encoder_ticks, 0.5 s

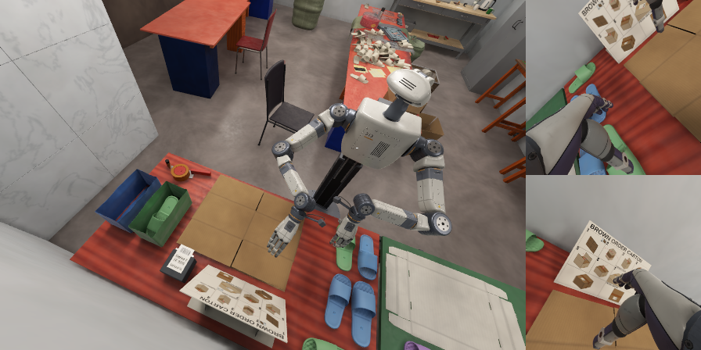R joints 59 31 -60 84 22 -68 56, 722 -186 245, 24 -3 -97, 96 -13 24, 96, tips 15 -13 123, 21 104 125, 4 106 125, -13 107 122, -28 104 102. L joints 69 23 -77 102 49 -93 77, 523 23 224, -24 -2 -97, -97 -6 24, 96, tips 15 12 123, 21 -106 124, 4 -107 126, -13 -107 122, -28 -103 103. Torso joints 791. Base. Camera 1041 -224 1141, -55 -19 -81, -47 88 11
2722,2406,1369,3009,2295,1273,2690,96,15,-13,123,21,104,125,4,106,125,-13,107,122,-28,104,102,2832,2307,1171,3208,2610,990,2924,96,15,12,123,21,-106,124,4,-107,126,-13,-107,122,-28,-103,103,791,0,0,2048

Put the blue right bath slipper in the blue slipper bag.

2721,2407,1369,3011,2296,1274,2690,96,15,-13,122,21,106,125,4,106,125,-13,107,122,-28,104,102,2833,2306,1170,3208,2610,988,2925,96,15,13,123,21,-106,124,4,-107,126,-13,-107,122,-28,-104,102,791,-12,90,2090
